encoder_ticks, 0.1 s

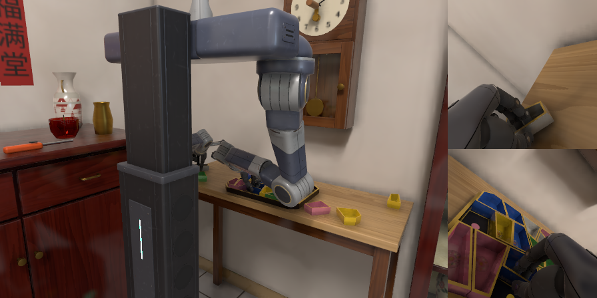R joints -17 26 -61 81 -30 -91 84, 429 83 30, 26 -7 -96, 95 -17 27, 2, tips 15 38 124, 24 54 126, 6 55 125, -10 42 56, -22 42 51. L joints 66 29 -66 80 -16 -63 61, 528 461 23, 14 18 -97, -59 -78 -23, 3, tips 15 -38 124, 24 -56 125, 6 -56 126, -10 -40 66, -22 -39 60. Torso joints 597. Base. Camera -550 -532 452, 77 60 -22, 62 -79 1
1858,2342,1355,2967,1707,1018,3004,2,15,38,124,24,54,126,6,55,125,-10,42,56,-22,42,51,2795,2375,1301,2957,1863,1333,2739,3,15,-38,124,24,-56,125,6,-56,126,-10,-40,66,-22,-39,60,597,0,0,2048

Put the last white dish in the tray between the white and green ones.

1859,2341,1355,2968,1706,1018,3004,8,15,35,124,24,58,126,6,60,125,-10,42,56,-21,41,52,2795,2375,1301,2958,1864,1333,2739,0,15,-41,125,24,-52,125,6,-52,125,-10,-40,66,-21,-39,60,597,0,0,2048
